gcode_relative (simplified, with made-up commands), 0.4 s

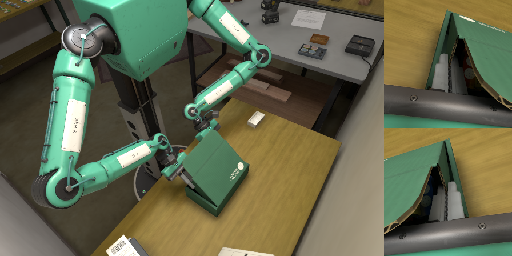R 427 -226 977, 77 0 -64, -7 -99 -8, 2. L 429 -18 977, 77 0 -64, 8 -99 10, 2. Base. Camera 758 -548 1843, -45 48 -76, 79 61 -8

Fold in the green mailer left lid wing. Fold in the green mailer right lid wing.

T1 G91 G1 X0.0 Y0.0 Z0.0 A0.0 B0.0 C0.0 S0.5
T2 G91 G1 X-5.3 Y3.8 Z7.8 A0.3 B0.1 C-0.3 S17.7
